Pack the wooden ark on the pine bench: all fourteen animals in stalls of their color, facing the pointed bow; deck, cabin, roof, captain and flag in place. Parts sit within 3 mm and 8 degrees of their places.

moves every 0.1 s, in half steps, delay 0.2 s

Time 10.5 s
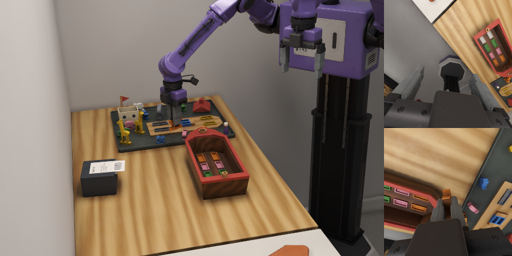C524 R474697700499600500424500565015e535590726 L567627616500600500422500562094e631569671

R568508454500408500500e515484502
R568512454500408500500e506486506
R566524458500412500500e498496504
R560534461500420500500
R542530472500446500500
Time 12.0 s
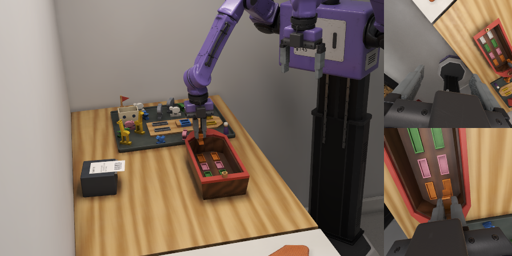C524 R494708687501600500402501481015e535591725 L568627616500600500422500562094e631569671

R500562500
R500542500
R501528502
R501520502
R500516500
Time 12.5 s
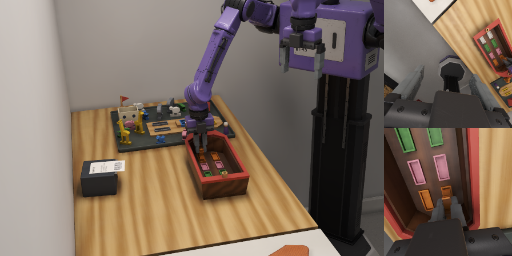C524 R494720687501600500402501482015e532600723 L567627616500600500422500562094e631569671

R500512500
R500508500
hold
hold
R500502500500500500512
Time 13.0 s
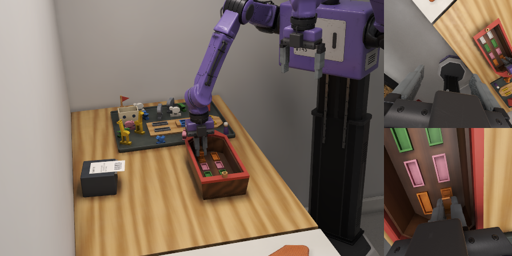C524 R494722687500600500402500482015e531601722 L567627616500600500422500562094e631569671

hold
hold
hold
R500494500
R500470500
R501440502
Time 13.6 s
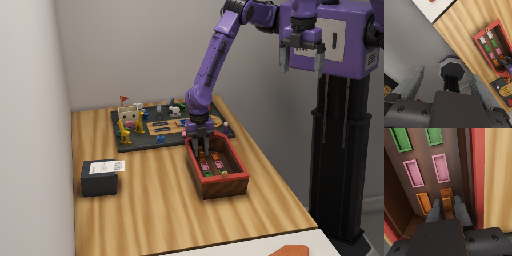C524 R494723687500600500402500482027e531602722 L567627616500600500422500562094e631569671

R500404512500506500500e530426519
R502386529500518500500
R503396562500540500500
R504424596500562500503
R505458619502576499500
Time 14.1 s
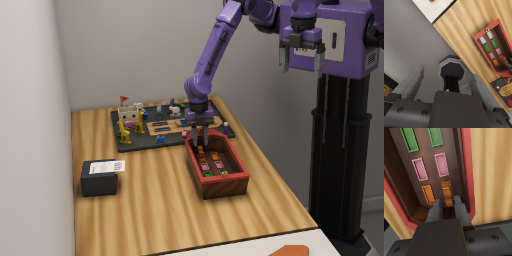C524 R494710688500600500401500485027e535592725 L567627616500600500422500562094e631569671

R502480630502582499500
R503494632502584499500
R503504632502584499500
R505520631502584499500
R503538624502580499500e463500525
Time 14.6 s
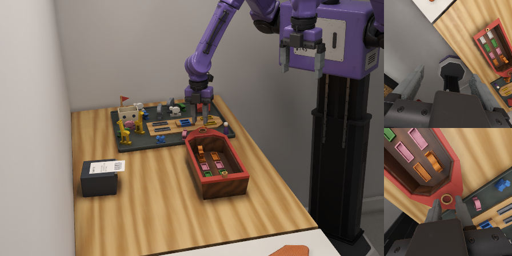C524 R494700713500600499408500539030e538576735 L567627616500600500422500562094e631569671

R502566599502564499500e444524516
R502584569502544499500e434542507
R501570537500524500500e445540503
Re469524500
hold
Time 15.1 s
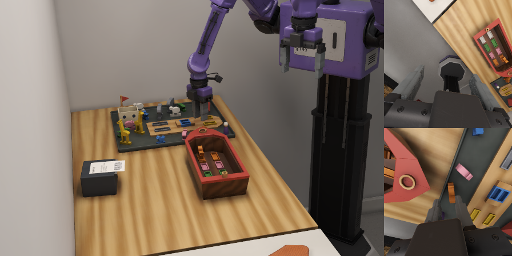C524 R495711734501600500435500576030e528580739 L567627616500600500422500562094e631569671

R501500502501500502500
hold
R500500500
hold
R499514498
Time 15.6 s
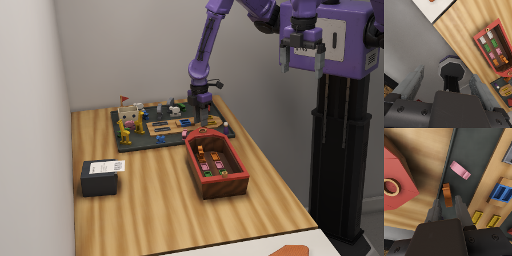C524 R495714735500600500438500578030e527581738 L568627616500600500422500562094e631569671

R501536497
R501552497
R502552499
R498540501
R500526500
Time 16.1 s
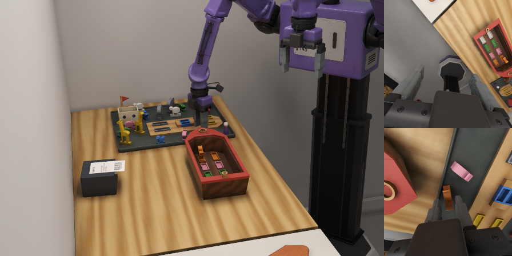C524 R495720735500600500437500578030e522587738 L568627616500600500422500562094e631569671

hold
hold
R500500500
R500500500500500500470
hold
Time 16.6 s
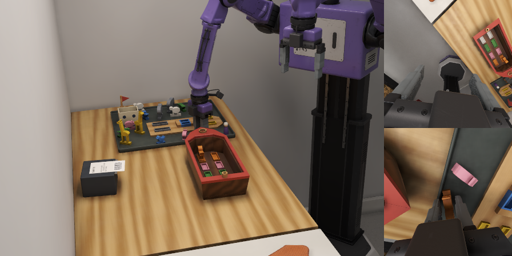C524 R495724734500600500437500578030e520589738 L567627616500600500422500562094e631569671

hold
hold
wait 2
R500474500
R502444499500498500500
R503404489500492500500
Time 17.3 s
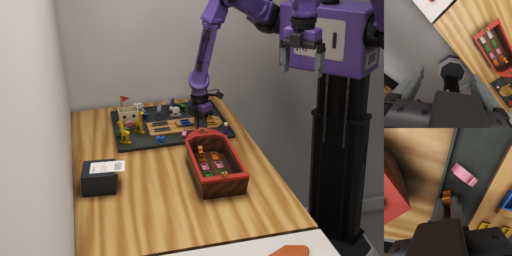C524 R495723734500600500437500578015e521589738 L567627616500600500422500562094e631569671

R509380476500482500500
R514374454500468500500
R518386433502454499500
R523420411502440499500
R525454396502428499500e557492479
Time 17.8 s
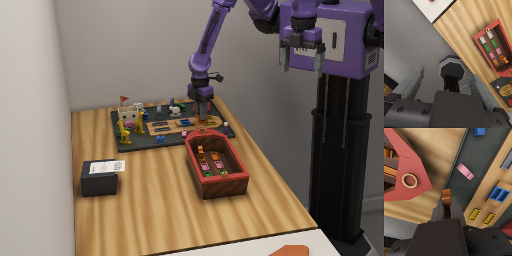C524 R496701728499600500427500568015e537574739 L568627616500600500422500562094e631569671

R529482386501422497500
R530496381499420498500e511516479
R530506381499420498500e496522479
R531516382498420501500
R529534393498428501500
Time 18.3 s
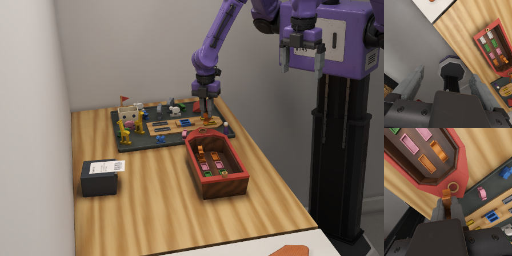C524 R502696706500600501402500521015e544574734 L567627616500600500422500562094e631569671

R525546407498438501500
R516540438498460501500
R508524467498478501500
hold
hold
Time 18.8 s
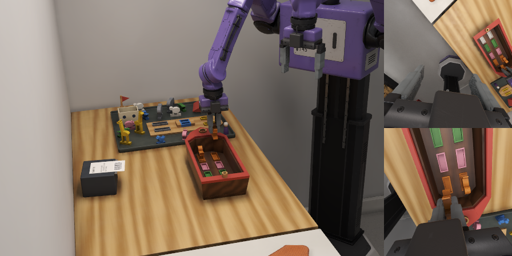C524 R507703689500600501401500483015e543582728 L567627616500600500422500562094e631569671

hold
R501500502
R500514500
R500540500
R499564503499500498500
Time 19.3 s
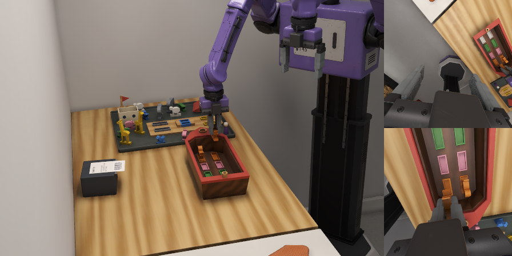C524 R507703689500600500402499481015e542583728 L567627616500600500422500562094e631569671

R499580503
R498576501
R500562500
R500542500
R501528502
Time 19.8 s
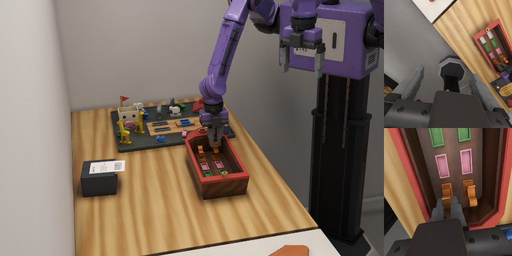C524 R507717689501600500402501481015e537592724 L567627616500600500422500562094e631569671

R501520502
R500516500
R500512500
R500508500
hold
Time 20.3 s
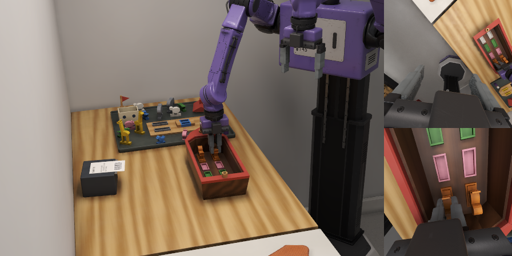C524 R507722689500600499402500481015e536596722 L567627616500600500422500562094e631569671

hold
R500502500500500500512
hold
hold
hold
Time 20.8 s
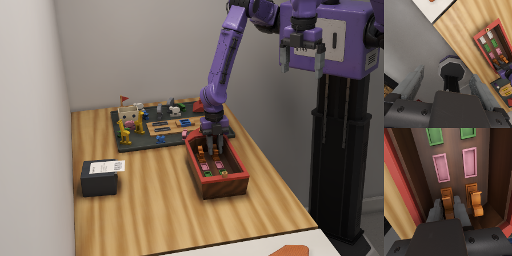C524 R507723689500600500402500481027e536596722 L567627616500600500422500562094e631569671

R500494500
R500468500
R499436503500502500500
R488400512500508500500e525428529
R470382528500518500503
R438394556500534500500
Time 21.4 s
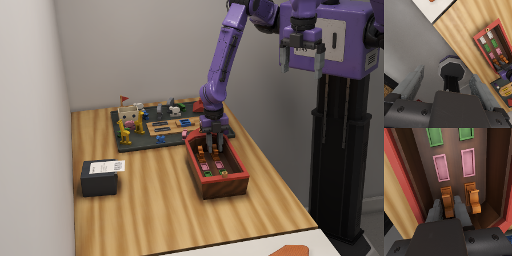C524 R506717689500600499402500481027e538590725 L567627616500600500422500562094e631569671

R407422582502552499500
R383454604502564499500
R371474611502570499500
R369484615502572499500e441502541
R372488616500572500500e439512537
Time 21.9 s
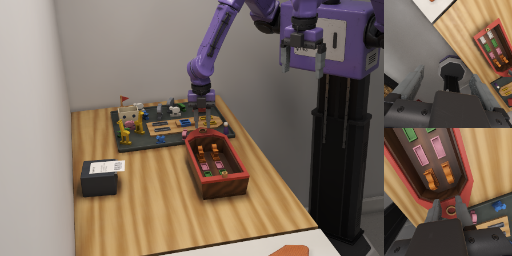C524 R494700700500600499400500506030e536580733 L568627616500600500422500562094e631569671

R372488616500572500500e439518537
R372488616500572500500
R370488614501572502500
R370490617501572502500
R369490615501572502500
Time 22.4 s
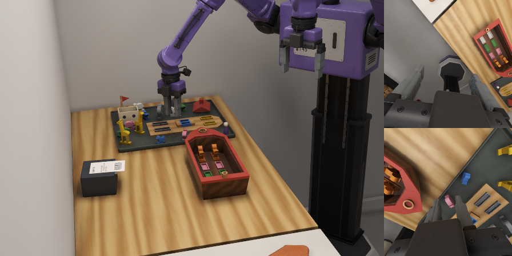C524 R464697726501600499419501559030e520583743 L568627616500600500422500562094e631569671

R372490616500572500500
R370496614500572500500
R374508612501570502500e428584555
R389546598501560502500e431608552
R409584581501550502500e438628547
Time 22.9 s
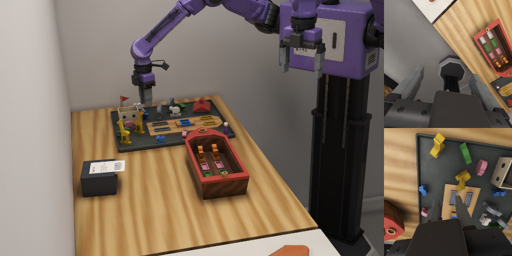C524 R437695749501600499459501591030e505595754 L567627616500600500422500562094e631569671

R435612558501536502500
R456614539501524502500
R478584521
R491546508499506503500
hold
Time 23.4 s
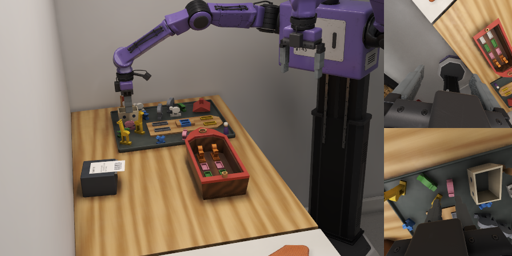C524 R422710763501600500487500599030e496616762 L567627616500600500422500562094e631569671

hold
hold
hold
hold
hold
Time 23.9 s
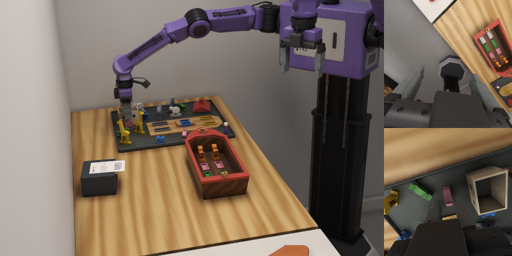C524 R421716764500600500490500599030e495622763 L567627616500600500422500562094e631569671

R501500497
hold
hold
hold
hold
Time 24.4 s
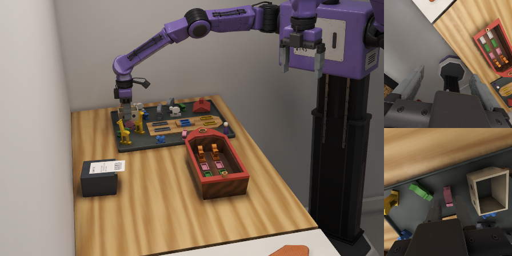C524 R420716763500600500490500599030e495622763 L567627616500600500422500562094e631569671

R500518500
R501536502500498500500
R501546502
R501544502
R500532500
R500520500
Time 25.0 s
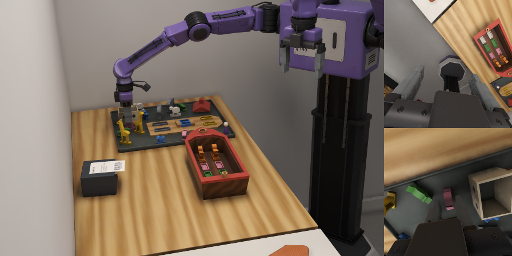C524 R421721764500600500489500599030e495628764 L567627616500600500422500562094e631569671

R500508500
hold
hold
R500500500500500500470
hold
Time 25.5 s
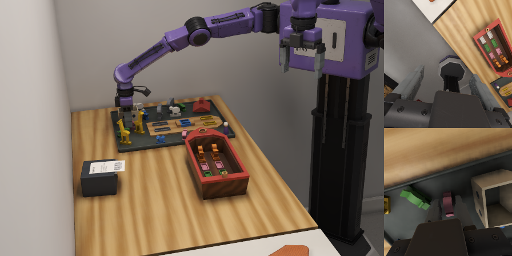C524 R421725764500600500489500599030e495630765 L567627616500600500422500562094e631569671

hold
hold
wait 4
R501498502
hold
hold
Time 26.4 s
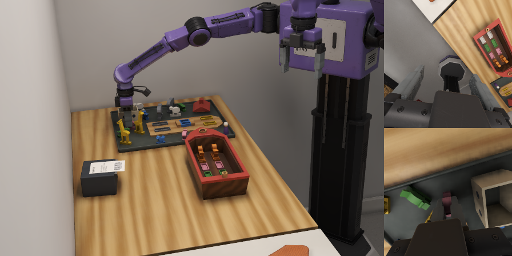C524 R421725764500600500489500599015e495630765 L567627616500600500422500562094e631569671

hold
R500468500
R502432496
R511386487500494500500
R523360472500486500500e524366467
R540348454500476500500e539356457
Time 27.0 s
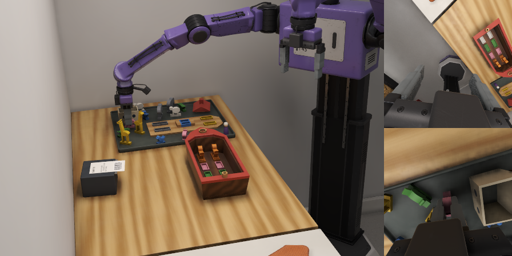C524 R420719764500600500489500599015e495621763 L567627616500600500422500562094e631569671

R555358436502468499500
R576398409502456499500
R593442387502444499500
R607480369501434497500
R610500362501430497500e567452433
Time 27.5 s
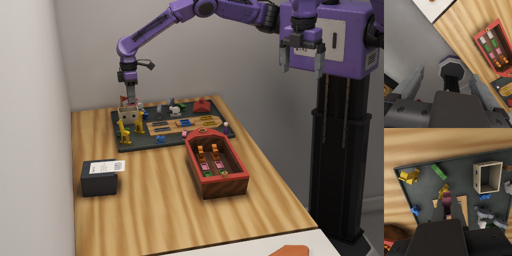C524 R430693752499600500469500595015e505595753 L567627616500600500422500562094e631569671

R613508359501428497500
R614512360501430497500
R614514360500430500500
R615514362500430500500
R614514360500430500500e561494446
